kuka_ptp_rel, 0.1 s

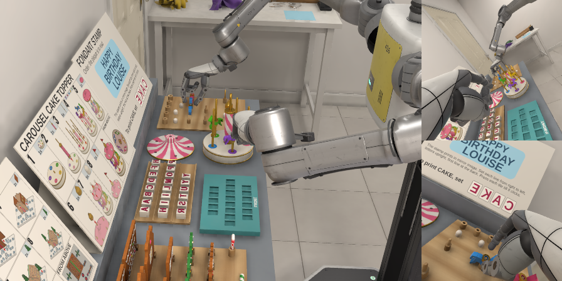R joints 81 75 -103 104 -152 27 -82, 659 -310 953, 22 21 -95, 97 0 22, 12, tips 15 31 134, 17 71 136, 7 47 80, -10 44 71. L joints 89 101 -111 115 -12 42 82, 489 299 1138, 9 -33 -94, -25 91 -34, 0, tips 27 -85 102, 31 -119 131, 5 -44 70, -10 -41 63. Torso joints 788. Base. Camera 559 1314 1768, 1 -86 -51, -100 -3 3

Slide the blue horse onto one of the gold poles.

R: PTP_REL {A1 -1.45, A2 -0.06, A3 1.31, A4 -0.32, A5 -0.14, A6 0.01, A7 -0.66}
